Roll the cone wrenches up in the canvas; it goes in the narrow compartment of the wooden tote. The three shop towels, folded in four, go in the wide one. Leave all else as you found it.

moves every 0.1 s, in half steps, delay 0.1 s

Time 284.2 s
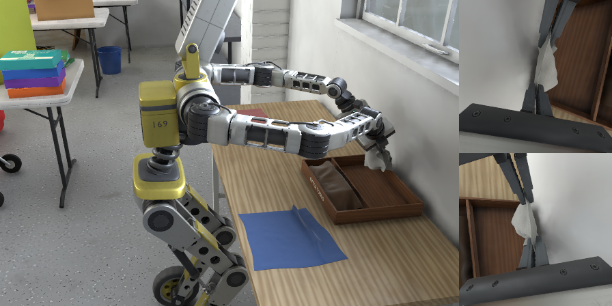C527 R630680601543574552581443514004e555633522 L627679622559577476419557486005e532636671

R490520503494506495500 L490522503510492499500
R495518504496504495500 L495520504510492499500
R506514505496502495500 L504514505508496498500
R516512505498502494500 L514510506505498496500
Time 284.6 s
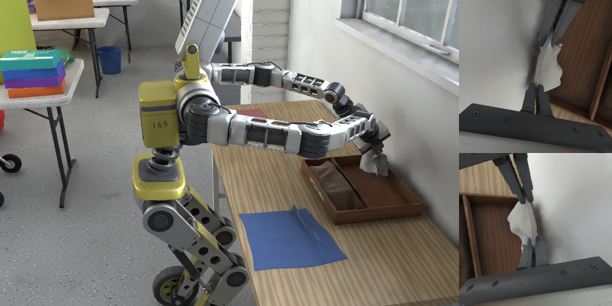C527 R630683602547574548579440514004e555633522 L626683623561578485421559487005e532636671

R525506507500502494500 L526508509503498495500
R528504508502500493500 L530506508502500493500
R530504508502500493500 L531504507501500491500
R530504508500500494500 L530504508502500493500
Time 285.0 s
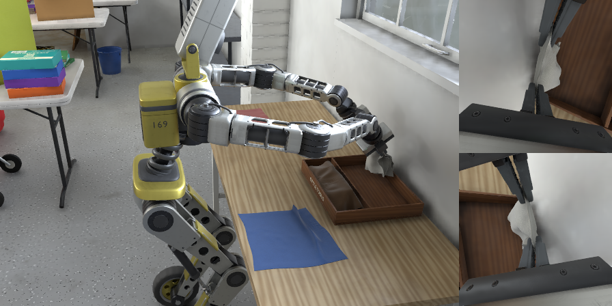C527 R635685603551571548576437513004e556635527 L632685625565575486424563487005e533637666

R525506507500500494500 L523506507501500496500
R518510505 L516510505
R511514501 L511514503
R504514501501500502500 L506516500
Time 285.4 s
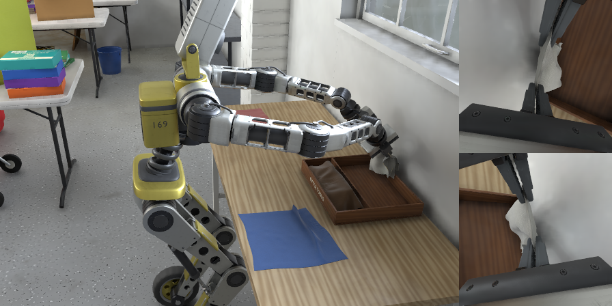C527 R640687604553570548575435513004e556637531 L636687626566574486425565487005e534639662

R502510499 L502510499
R500504500 L500504500501500502500
hold
hold
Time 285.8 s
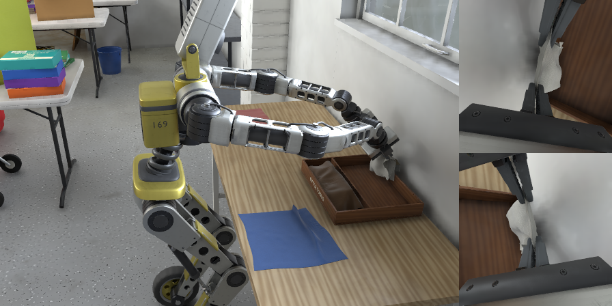C527 R640688605552570549575436513004e556638532 L636688626565575486424564487005e534640661

hold
R489502497 L487502500
R477506494 L476506497
R471508494 L472508496
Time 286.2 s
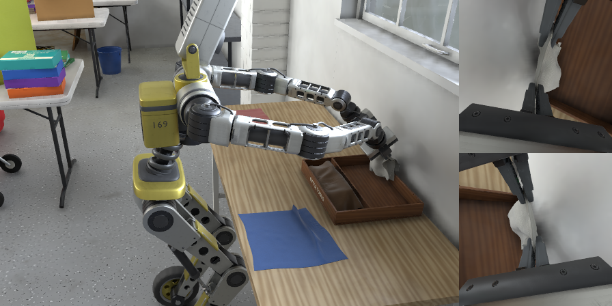C527 R637689604552570549575436513004e556638529 L634689625565574486424564487005e533640664

R472508496 L472510496
R474510496499500503500 L472512496
R474512496 L474512496499500503500
R474514496499500504500e497492484 L474514496499500504500
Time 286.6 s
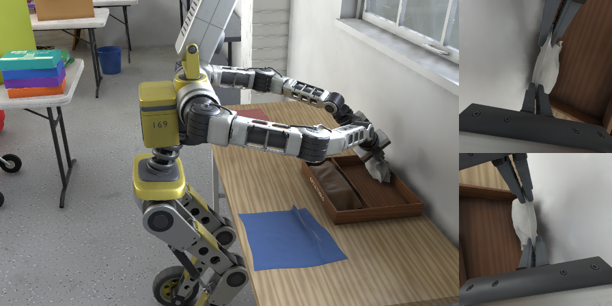C527 R631691603551571548576436513004e556637525 L628691624565575486424564487005e531641670

R475514495499500504500 L474516496500500506500
R475514495500500506500 L475518495498500507500
R475518495498500507500 L477518494499500509500
R477520494499500509500 L478518496499500509500e498498507
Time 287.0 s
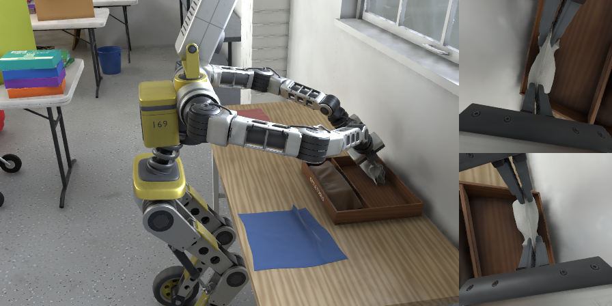C527 R626694602548574547579440513004e555637522 L622695623561578486421560487005e530642673

R478518496499500509500 L478518496499500509500
R478520496499500509500 L479518498499500509500
R478520496497500511500 L478520496499500511500
R478522496498500513500 L480522496498500513500
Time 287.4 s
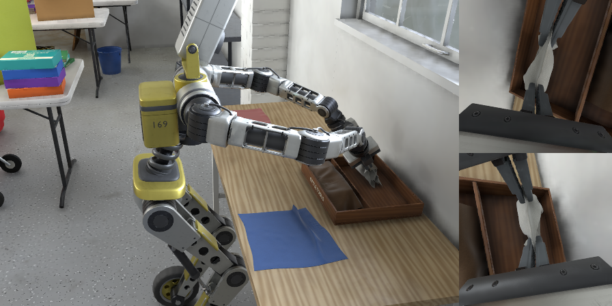C527 R621699601543578546583446514004e555638521 L618699623556582485417554486005e530642674

R480522498498500515500 L480522496498500515500
R482524497498500515500 L480524498498500515500
R482522497498498515500 L482524497496500516500
R482524497496500516500 L484526496496500516500
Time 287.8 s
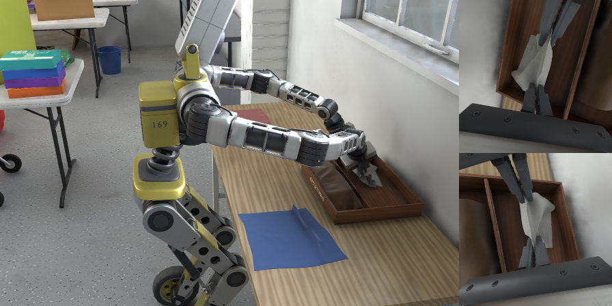C527 R617704601534582545588456515004e554640522 L614704622546587483412544485005e530644672

R484522496496500516500 L484522496498500515500
R491514499 L489514499499500511500
R496504499499500504500
hold
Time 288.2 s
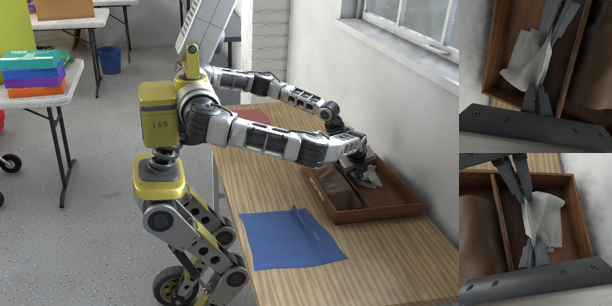C527 R615707600528585544591462515004e555641523 L611707622539590482408537485005e530645671

R500500500
R502498499 L502498499499500498500
R509486501501500496500 L509486501500500494500
R518472503503500489500 L518472503501500489500
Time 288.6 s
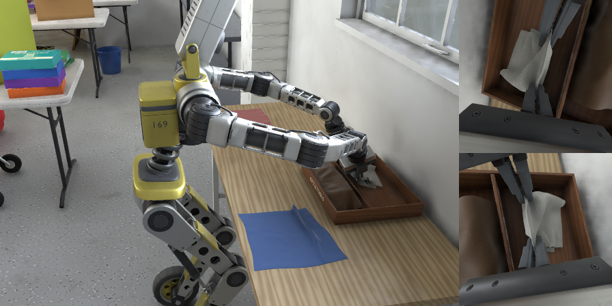C527 R616706601529585544591462515004e555640523 L612706622541589482409539485005e530645671

R522464504502500487500 L522464504502500487500
R524464503502500487500 L525464505502500487500
R525464505502500487500 L525466505502500487500
R525468505502500487500 L526468504502500487500
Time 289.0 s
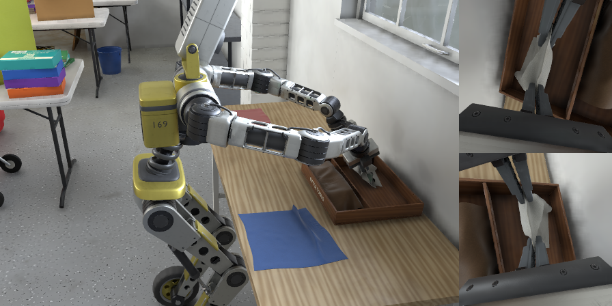C527 R621698601537581546587452515004e555638523 L617698623550585483413548485005e531642672

R528470504502500487500 L529470506502500487500
R533472505504500484500 L531472507504500484500
R533474506504500484500 L533476505504500484500e506486492
R533476506504500484500 L533478505504500484500
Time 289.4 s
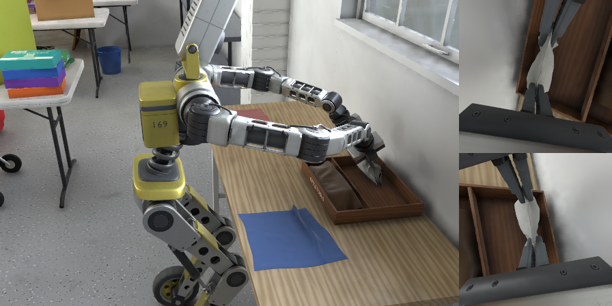C527 R627692602545576547581443514004e555636524 L624692624558580485419557487005e531640671

R533480505502500485500 L533478506502500487500
R533484505502500487500 L533482506502500487500
R533488505503500489500 L531488507503500489500
R531492505501500491500 L531494505501500491500
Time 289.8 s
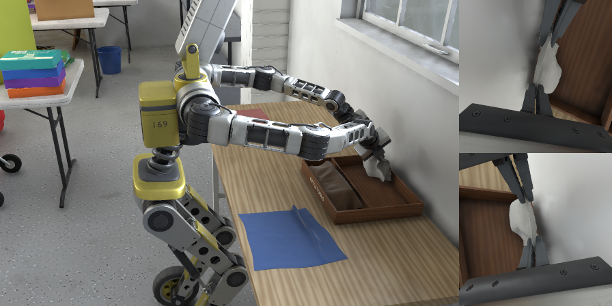C527 R634688604552570548576436513004e556636526 L631688625566574486425565488005e532639668

R529496506501500491500 L531496505500498494500
R529498506502500493500 L529498506500498494500
R529498506502500493500 L528498504502500493500
R528496504500500494500 L526498504502500493500
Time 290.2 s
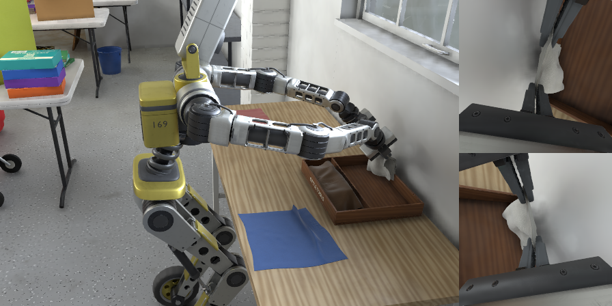C527 R641688605555567549572432512004e556638531 L637688626569571487428568488005e534640662

R517500501 L518498503
hold
R500500500
hold
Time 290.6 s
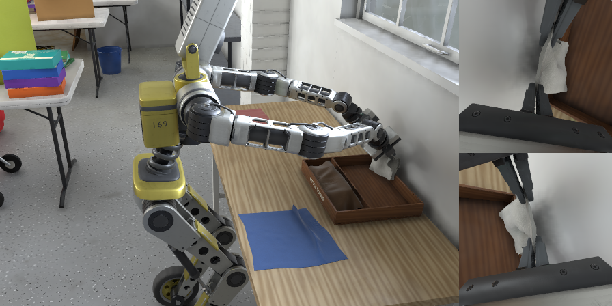C527 R643688605556566549571431512004e556639533 L639688626570570488429569488005e534640660

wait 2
R500502500 L500492500
R500504500 L498488501
R494510500 L491494499
R487516498 L482506497
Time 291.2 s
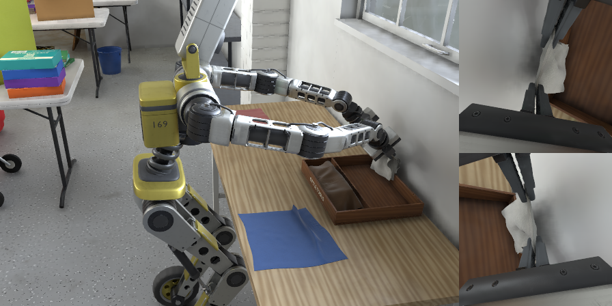C527 R643688605556566549571431512004e556639533 L639686626571570488429569488005e534639661

R482518497 L478514496499500503500
R482516497501500502500 L478516496
R482514497499500504500 L478516496499500504500
R482514497498500507500 L478516496500500506500
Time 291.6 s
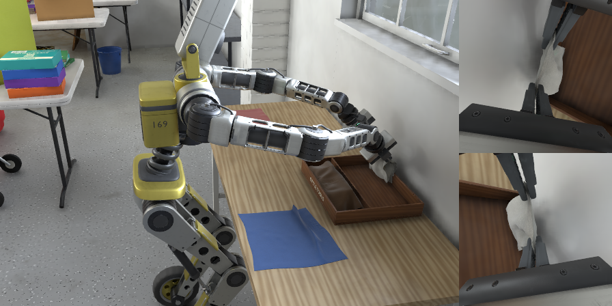C527 R639692604556567549572431512004e556640530 L634689625570571487428568487005e533640666

R482516497498500507500 L480518498500502506500
R484518496498500507500 L482520497499502509500
R487520498499500509500 L482520497499500509500
R487518498499500509500 L482520497499500509500
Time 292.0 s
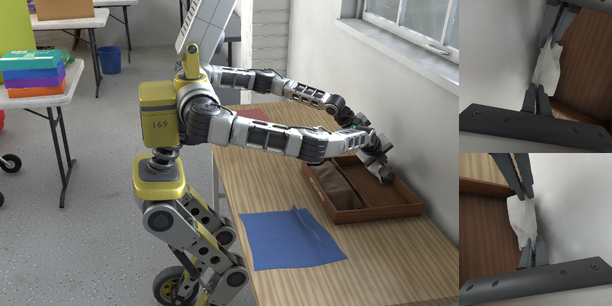C527 R635695604552571548575436513004e556641529 L630693625565574486424564488005e532642668

R487518498499500509500 L484520496499500511500
R487518498499500511500 L486520496497500511500
R487520498499500511500 L484522496497500511500e499500498
R487518498499500511500 L485522498499500509500
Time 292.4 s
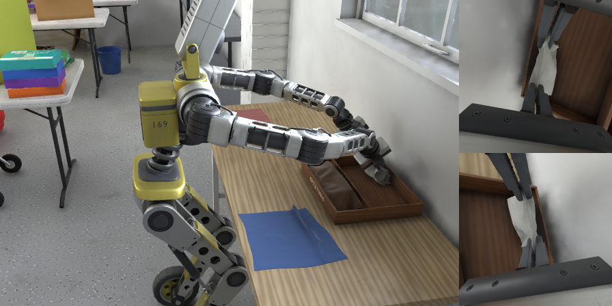C527 R633699603547575547580442513004e556642530 L627697624560579485420558487005e532643667

R487518498497500511500 L487520498499500509500
R489518497497500511500 L486524496497500511500
R487518500497500511500 L487524498498500513500
R487518498499500511500 L484522496498500513500
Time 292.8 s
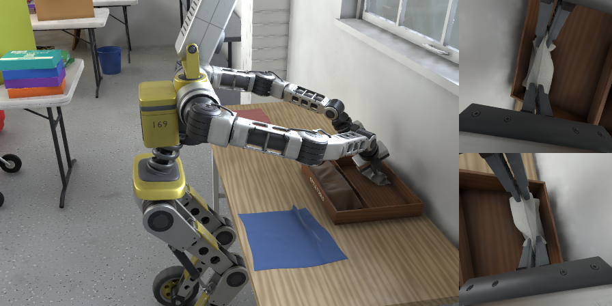C527 R630703603540579546584448514004e555643531 L624702624553583484416552486005e532644666

R487518498497500511500 L487522498497500511500
R489518497497500511500 L487522498499500511500
R494510500499500509500
L497504499
